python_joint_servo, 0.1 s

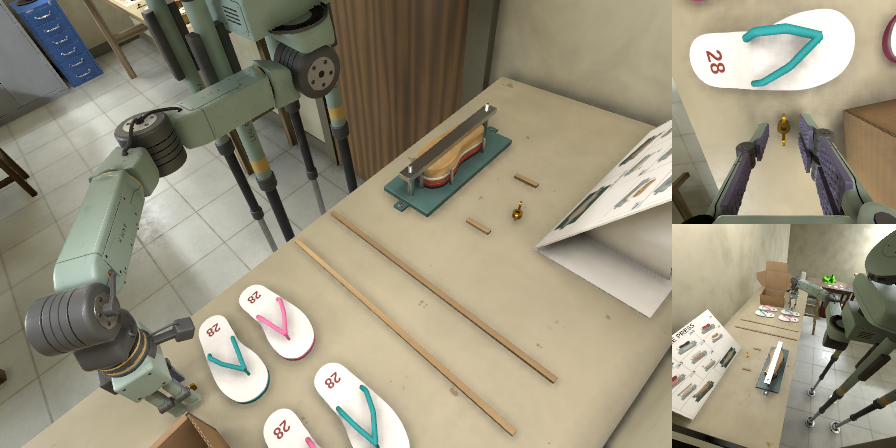R joints 94 94 -86 65 -88 95 -110, 530 -567 34, 0 0 -100, 99 -16 0, 38. Torso joints 618. Base. Camera 917 -437 632, -57 33 -76, 66 74 -17
arm.servo_j([1.646, 1.643, -1.503, 1.131, -1.536, 1.661, -1.925])
arm.gripper.move(0.038)
torso.move(0.618)
base.move(0.000, 0.000, 0.000)

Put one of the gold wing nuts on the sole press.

arm.servo_j([1.650, 1.626, -1.513, 1.141, -1.547, 1.643, -1.920])
